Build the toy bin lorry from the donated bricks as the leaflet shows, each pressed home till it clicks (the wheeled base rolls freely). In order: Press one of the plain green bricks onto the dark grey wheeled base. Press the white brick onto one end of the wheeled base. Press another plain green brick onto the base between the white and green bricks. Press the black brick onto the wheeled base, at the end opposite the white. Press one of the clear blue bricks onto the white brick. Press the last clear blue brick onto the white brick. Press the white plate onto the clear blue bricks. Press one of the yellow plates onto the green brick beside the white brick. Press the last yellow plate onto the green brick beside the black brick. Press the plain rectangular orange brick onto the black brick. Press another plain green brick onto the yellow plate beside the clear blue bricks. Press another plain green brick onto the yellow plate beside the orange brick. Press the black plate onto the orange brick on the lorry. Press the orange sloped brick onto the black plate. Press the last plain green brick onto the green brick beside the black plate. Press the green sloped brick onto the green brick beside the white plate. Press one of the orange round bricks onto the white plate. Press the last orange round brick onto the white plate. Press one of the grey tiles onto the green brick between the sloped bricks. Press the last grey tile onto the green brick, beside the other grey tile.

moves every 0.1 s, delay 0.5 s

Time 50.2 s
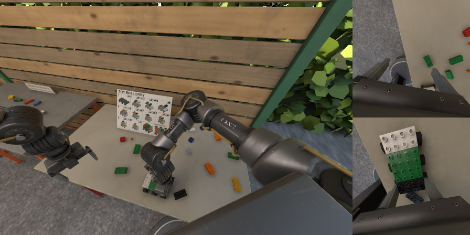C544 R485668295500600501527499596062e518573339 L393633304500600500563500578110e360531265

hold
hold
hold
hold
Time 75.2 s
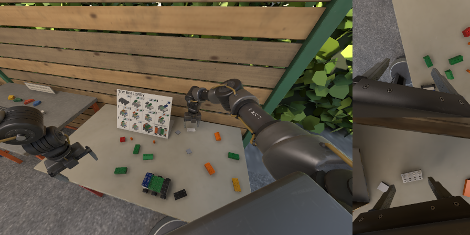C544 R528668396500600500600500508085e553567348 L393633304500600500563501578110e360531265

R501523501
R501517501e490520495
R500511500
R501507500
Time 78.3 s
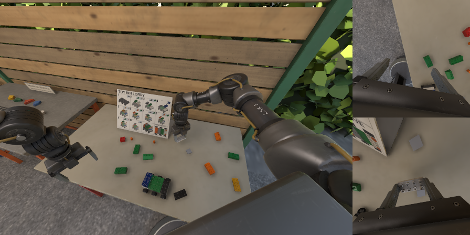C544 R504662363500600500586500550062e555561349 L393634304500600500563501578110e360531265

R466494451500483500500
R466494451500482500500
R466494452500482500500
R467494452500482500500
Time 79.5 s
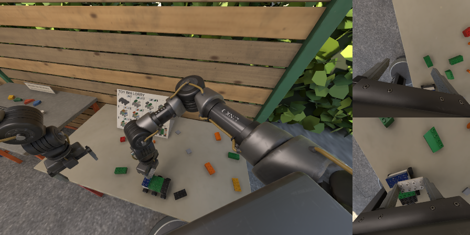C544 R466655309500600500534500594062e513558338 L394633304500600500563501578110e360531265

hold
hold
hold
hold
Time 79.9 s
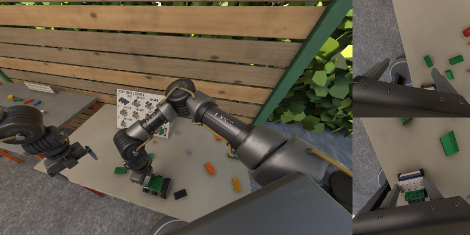C544 R461657302500600500527500596062e504558333 L394633304500600500563500578110e360531265

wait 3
R500502501
R500504502
R501506501
R501505500
R500504499
R500503498
R500506498
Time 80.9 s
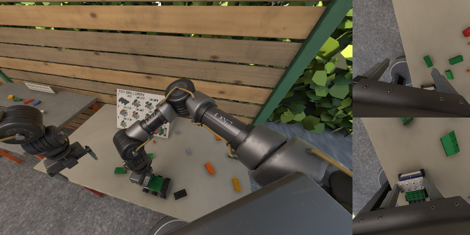C544 R461657302500600500527500596062e504559333 L394633304500600500563501578110e360531265

R501509499
R501512499
R501515499
hold
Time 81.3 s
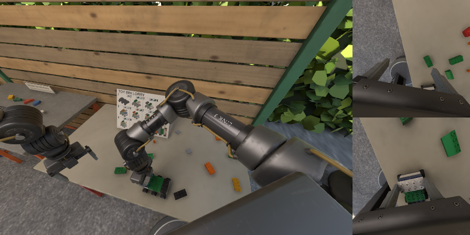C544 R461658302500600500527500596062e505560333 L394633304500600500563501578110e360531265

hold
hold
hold
hold
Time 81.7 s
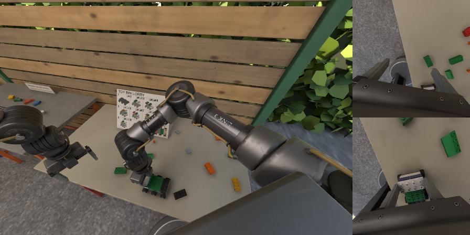C544 R461659303499600500527500596063e504560333 L393633304500600500563500578110e360531265

hold
hold
hold
R502512499
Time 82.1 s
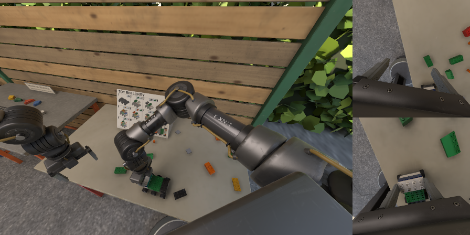C544 R460659303500600501527499596063e504560333 L393633304499600500563500578110e360531266

R502510499
R502507499
R501505499
R501502499
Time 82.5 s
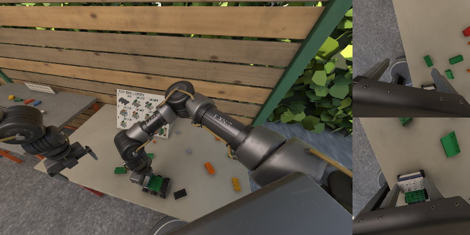C544 R460659303500600501527499596062e504560333 L393633304499600500563500578110e359531266

R501500499
R501498499
R500496499
hold
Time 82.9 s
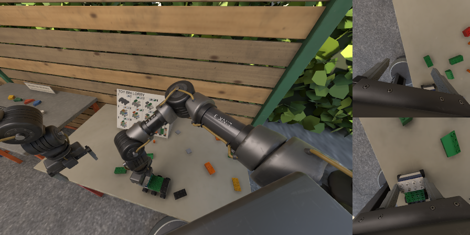C544 R461659303500600501527499596062e504560333 L393633304500600500563500578110e360531265

hold
hold
hold
hold
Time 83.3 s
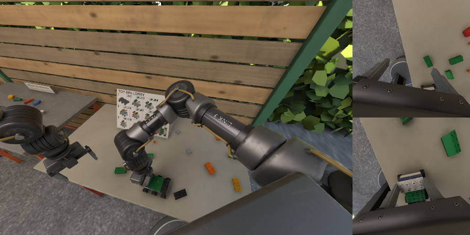C544 R461658302500600500527500596062e505560332 L394633304500600500563501578110e360531265

R501500500
hold
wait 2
R500501501
R500501501500501500500
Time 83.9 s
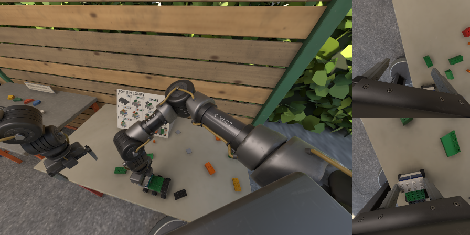C544 R461658302500600500527500596062e504559332 L394633304500600500563501578110e360531265

R501503501
R501504500
R500504499
R500503498
R500505498
R500508498
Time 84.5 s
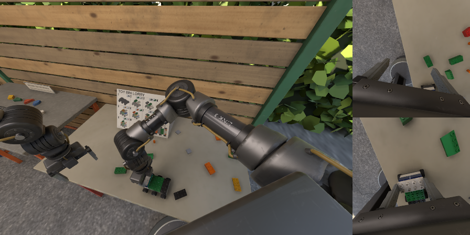C544 R461658302500600500527500596062e505559333 L394633304500600500563501578110e360531265

R500511499
R501514499499500500500
hold
hold
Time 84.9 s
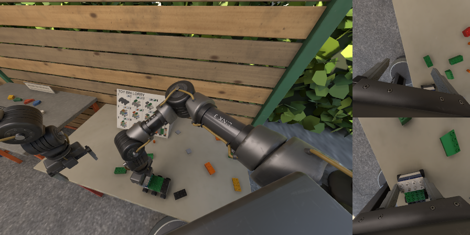C544 R461659302500600501528499596062e504560333 L393633304500600500563501578110e360531265

R501515499
hold
hold
hold
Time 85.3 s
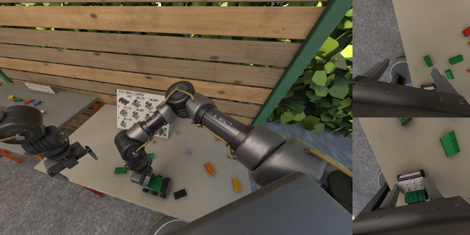C544 R461659303499600501528499596062e504561333 L393633304499600500563500578110e359531266

hold
R502512499
R502510499
R501507499
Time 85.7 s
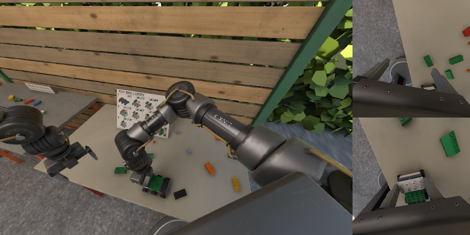C544 R460659303499600501528499596063e504561333 L393633304499600500563500578110e360531266

R501505499
R501502499
R501500499
R500498499
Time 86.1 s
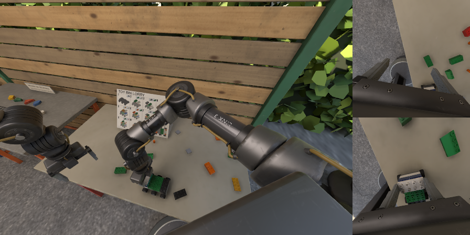C544 R461659303499600501528499596062e504560333 L393633304499600500563500578110e360531266

R500496499
hold
hold
hold
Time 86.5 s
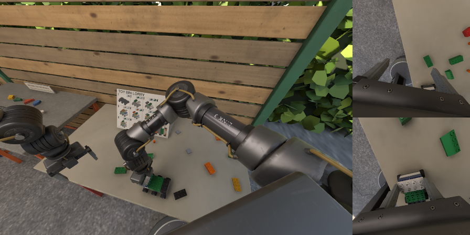C544 R461658302500600501528499596062e505560333 L394633304500600500563501578110e360531265

hold
hold
hold
hold
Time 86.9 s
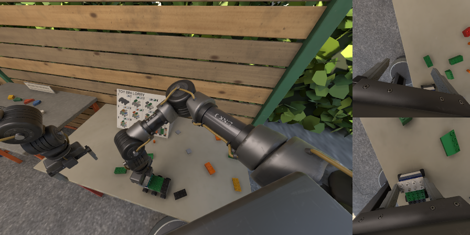C544 R461658302500600500528500596062e505560333 L394633304500600500563500578110e360531265

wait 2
R500501501
R500503501
R500505500
R500504499
R500503498
R500505498
R500508499
R500511499
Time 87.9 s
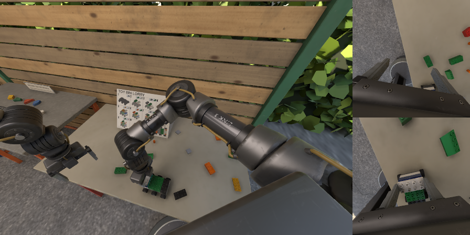C544 R461659302500600500528500596062e505560333 L394633304500600500563501578110e360531265

R501514499
hold
hold
hold
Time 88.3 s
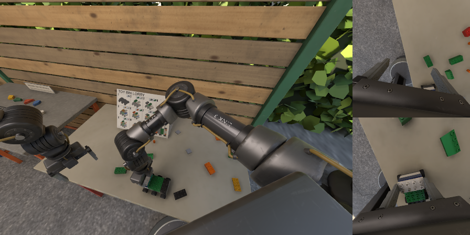C544 R461659302500600501528499596062e504560333 L393633304500600500563501578110e360531265

hold
R501515499
hold
R501513499
